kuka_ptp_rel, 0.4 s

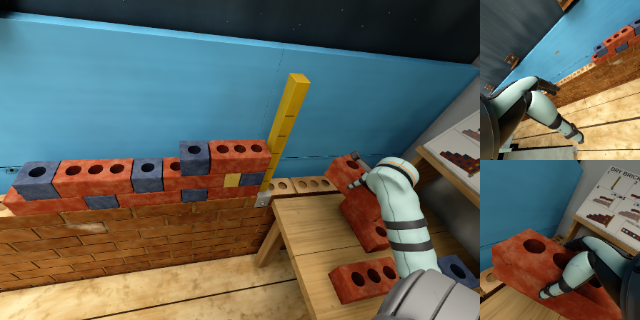R joints -10 34 52 124 46 -111 112, 284 -657 810, 35 -19 -92, -18 -97 13, 81, tips 11 -5 104, 17 91 102, 2 89 106. L joints -66 81 119 115 145 -104 47, 319 455 1120, 0 1 -100, -100 0 0, 81, tips 13 10 103, 18 -89 104, 3 -90 105. Torso joints 137. Base. Head -37 32. Camera 206 -57 1246, 51 -51 -70, -58 -80 16

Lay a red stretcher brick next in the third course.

R: PTP_REL {A1 -0.28, A2 4.71, A3 -1.67, A4 8.64, A5 13.34, A6 0.69, A7 -7.49}
R: GRIP(67.6)
L: PTP_REL {A1 0.05, A2 -0.02, A3 -0.22, A4 0.19, A5 -0.17, A6 0.18, A7 -0.01}
SET_torso({t1 0.9})
